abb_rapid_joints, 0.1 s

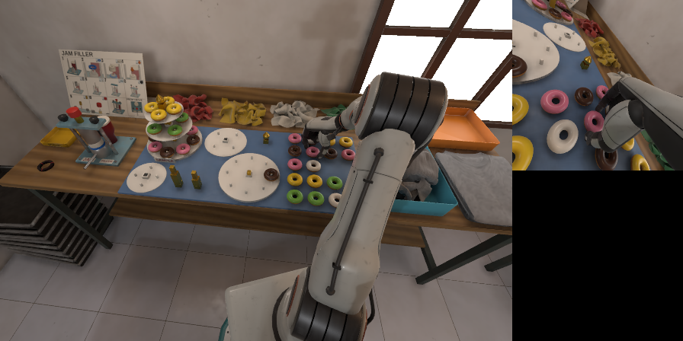R joints 35 34 95 38 49 -107, 641 -261 35, -1 1 -100, 92 38 0, 34, tips 21 27 177, 22 102 178, 9 62 100, -14 57 89, -30 56 80. Torso joints 463. Base. Camera 17 137 726, 63 -15 -76, -23 -97 0
MoveAbsJ [35.5,33.8,95.2,37.6,48.5,-106.7], vmax, fine, tool0;
g_MoveTo 33.6;
Set_thumb [21.3,26.8,176.7];
Set_index [21.7,101.8,177.9];
Set_middle [8.8,61.7,99.7];
Set_ring [-14.0,57.0,89.3];
Set_little [-29.9,56.0,80.5];
Set_torso [462.9];
Set_base [0.0,0.0,0.0];

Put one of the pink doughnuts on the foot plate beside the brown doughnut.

MoveAbsJ [35.5,33.4,95.1,37.2,48.9,-106.3], vmax, fine, tool0;
g_MoveTo 18.6;
Set_thumb [21.5,30.3,176.8];
Set_index [21.7,98.3,177.3];
Set_middle [8.8,62.2,97.6];
Set_ring [-14.1,58.3,86.8];
Set_little [-29.9,57.1,78.1];
Set_base [0.0,0.2,0.0];
